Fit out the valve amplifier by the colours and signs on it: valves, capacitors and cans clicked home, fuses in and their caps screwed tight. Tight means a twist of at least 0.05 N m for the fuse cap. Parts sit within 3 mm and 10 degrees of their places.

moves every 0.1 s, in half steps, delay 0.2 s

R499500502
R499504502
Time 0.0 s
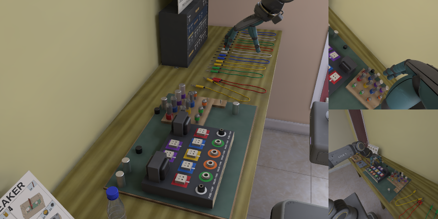C534 R558606493500600500406500535080t513490603i518589604m503590605e661569482

R499518502e500518500
R500538503e500536500
R500556503e500552500
R500564503e501558498
R499564502e500558500
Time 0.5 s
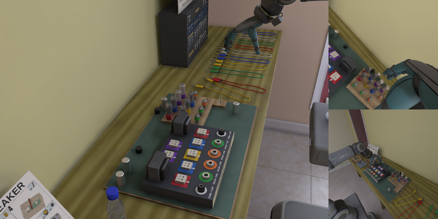C534 R558608493500600500406500535080t513490603i518589604m503590605e661571482

R499562502e500558500
R499554502e500558500
R499540502e499552502
Re499534502
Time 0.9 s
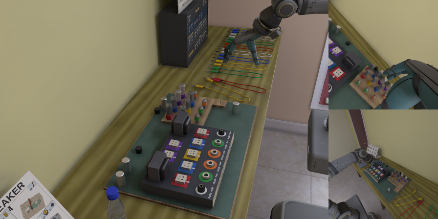C534 R558618493500600500406500535080t513490603i518589604m503590605e661580482

hold
hold
hold
hold
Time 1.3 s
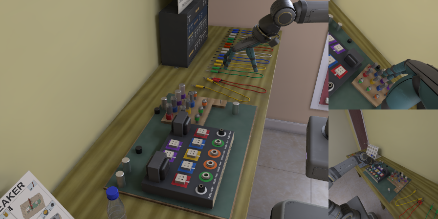C534 R558623493500600500406500535080t513490603i518589604m503590605e661587482

B506505500
B516514500
B528524500
B537532500
B542537500
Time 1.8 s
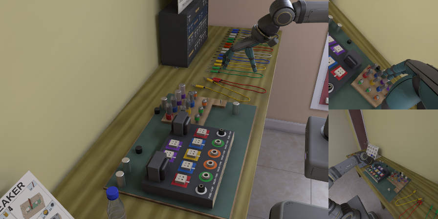C534 R556623492499600500406499535080t513490603i518589604m503590605e658587481

B544539500
B541536500
B534530500
B523521500
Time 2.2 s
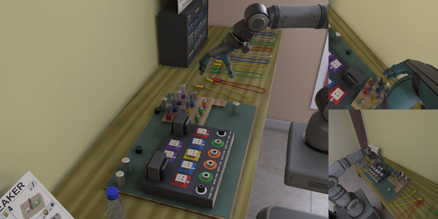C534 R534623484500600500406500535080t513490603i518589604m503590605e637587473

B511510500
hold
hold
hold
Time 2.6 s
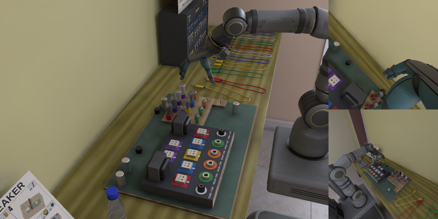C534 R520624479500600500406500535080t513490603i518589604m503590605e624587468

hold
hold
R500500503
hold
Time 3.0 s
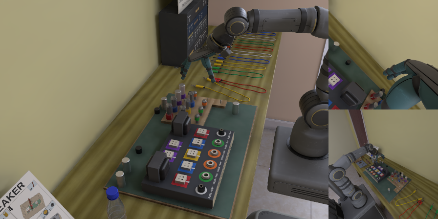C534 R521623479500600500406500535080t513490603i518589604m503590605e624587468

hold
R511492493500492500500t500504501i500496501m500496500
R524484484500484500500t500510501i500490501m500490500
R544482469500472500500t500511501i500488501m500488500
R560484459500464500500t500513500i500488500m500488500
R572494451498458499500t500511500i500489500m500488500
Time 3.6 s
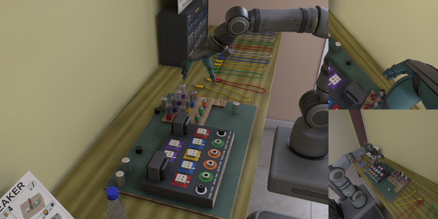C534 R523623478500600500405500532079t513493604i518584605m503586605e626587468

R576502449498454499500t500511500i500489500m500488500
R573518449498454499500t500513500i500489500m500488500
R567534454498454499500t500504500i500496500m500495500
R552546465498458499500t500505500i500498500m500499500
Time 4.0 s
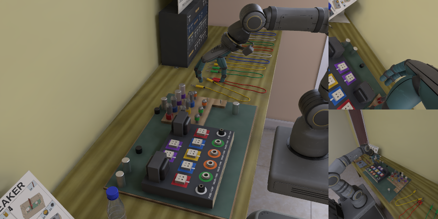C534 R533621471500600500401499512050t513507605i518570606m503571605e636589468

R533548478498466499500t500500499i500497500m500498500
R517536488498478499500t500504500i500495500m500495500
Rt500504500
R500508500500496500500
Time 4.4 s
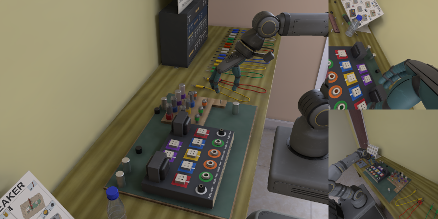C534 R542627465500600500401500488038t513514605i518564606m503565605e645592471

Rt500504499i500496499
Rt500501500i500499500
R499500502
Ri500502500
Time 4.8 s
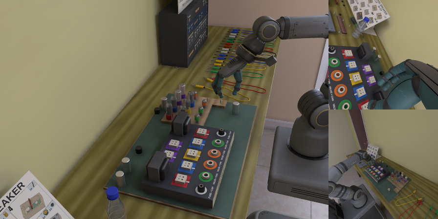C534 R543630464500600500401500484029t513518604i518559605m504560605e646592472

Ri500501500
hold
R497500503
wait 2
R495496519
R491492536
R486496567
R483504592
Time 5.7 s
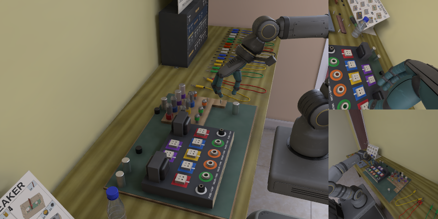C534 R542629466500600500401500484029t513518604i518560605m504560605e645592472

R492522610
R502542616
R513568604
R516584584
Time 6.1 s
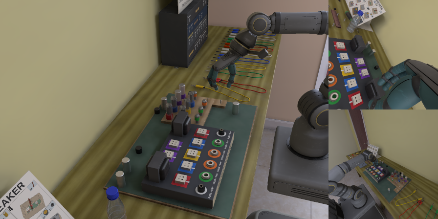C534 R541631479500600500401500483029t513518604i518560605m504560605e643591474

R514584556
R509572533
R506548515
R501526506
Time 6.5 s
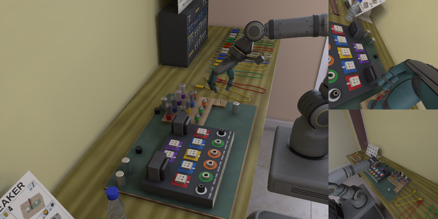C534 R543644492500600500401500483029t513518604i518560605m504560605e643591476

hold
R499502502
hold
hold
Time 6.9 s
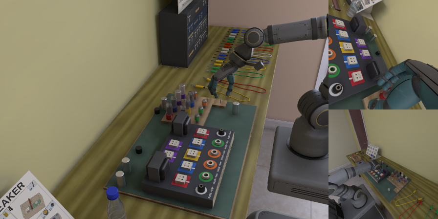C534 R543647492500600500401500484029t513518604i518560605m504560605e642591476

R485496511500498500500
R467494524
R440504544500494500500
R419520560500494500500
R412550565500492500500
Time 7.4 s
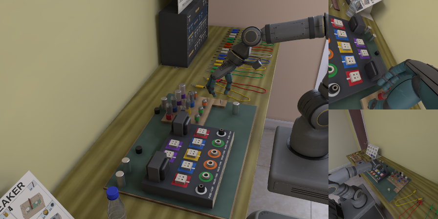C534 R541647494500600500401500483029t513518604i518560605m504560605e640590476

R416578563500492500500
R433602553502492501500
R450614542502494501500
R470606527503494503500
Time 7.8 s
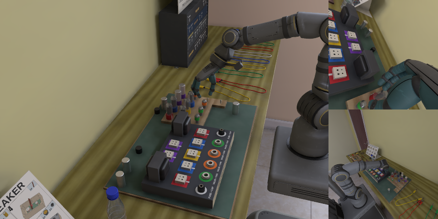C534 R528655503501600499402501478029t513518604i518560605m504560605e621587477

R484590516
R494558508
hold
hold
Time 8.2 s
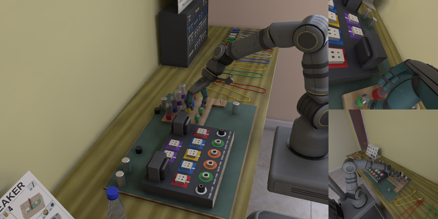C534 R523671507500600500403500475029t513518604i518560605m504560605e602589472

hold
hold
hold
R500514500
R500530500t500503500i500497500m500497500
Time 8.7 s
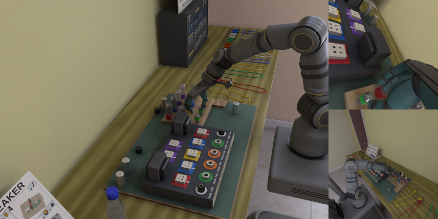C534 R523673508500600500403500475029t513518604i518560605m504560605e599589472

R500544500t500505500i500495500m500495500
R500546500i500495500m500495500
R502534501t500505500i500495500m500495500
Rt500504500i500495500m500495500
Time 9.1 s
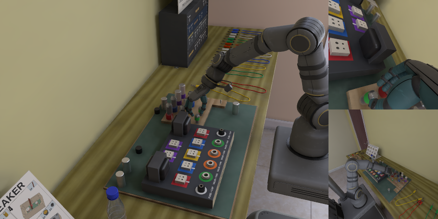C534 R523677507500600500403500475023t513521604i518557605m504557605e597590472

Rt500504500i500495500m500495500
R500502500t500499500m500495500
Ri500500499m500494500
Rt500504499i500496499m500499499
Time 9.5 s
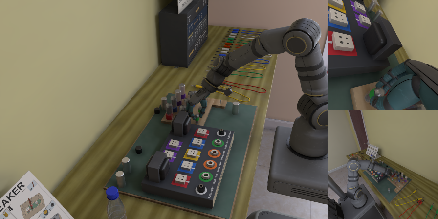C534 R523681507500600500403500475015t513524605i518552606m504551606e595591472

Rt501510498i500495499m500500499
Rt501514496i500492498m500499498
R500496500t501509498i499495499
R500478500i499494498
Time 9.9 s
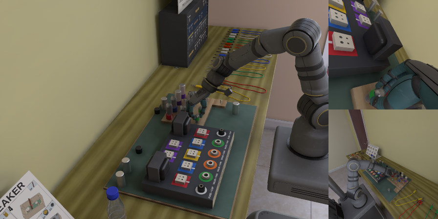C534 R523681507500600500403500475014t513525604i518551606m503551605e595591472

R500454497
R499420479
R499400455t501509498
R498402421498500499500
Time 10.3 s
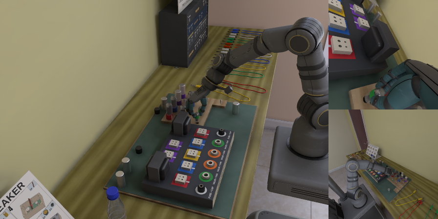C534 R523677507500600500403500475013t513525604i518551606m503551605e597590472

R498418392
R500448368t501510497i500493498
R501472355500500500500t501511497i500492497m500497499
R500488349
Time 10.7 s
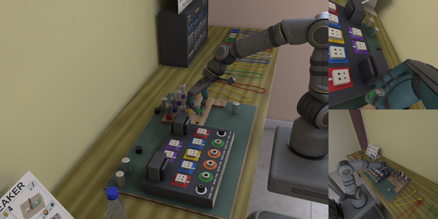C534 R523663494500600500403500475013t513525605i518551606m503551605e611587474

R500494347
R501498345
R501500345
R501504345
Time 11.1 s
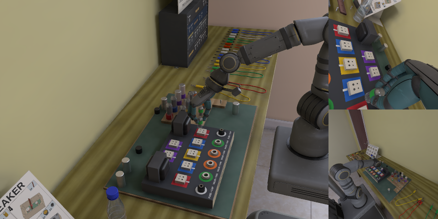C534 R523660471500600500403500475013t513526604i518551605m503551605e620587475

R500508347
R500512349
R501518355
R502528382
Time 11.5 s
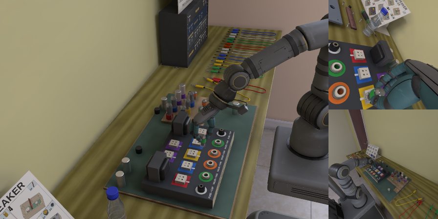C534 R523661447500600501403500475013t513526604i518551605m503551605e619586472

R501534415
R501528452
hold
hold
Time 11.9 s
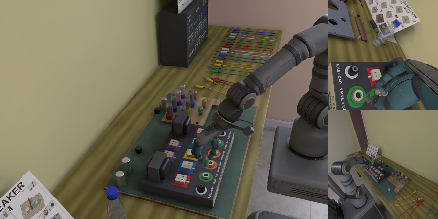C534 R523665429500600500403500475013t513526604i518551605m503551605e614587467

hold
hold
hold
hold
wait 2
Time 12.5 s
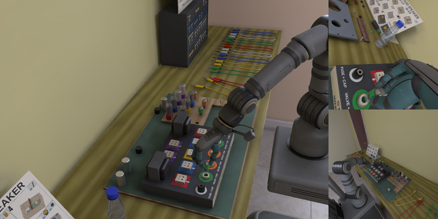C534 R523667427500600500403500475013t513526604i518551605m503551605e612587466

hold
R499502504498500499500
R499508504498500496500
R499512504
R500514503
R499516502498500499500
R500516500
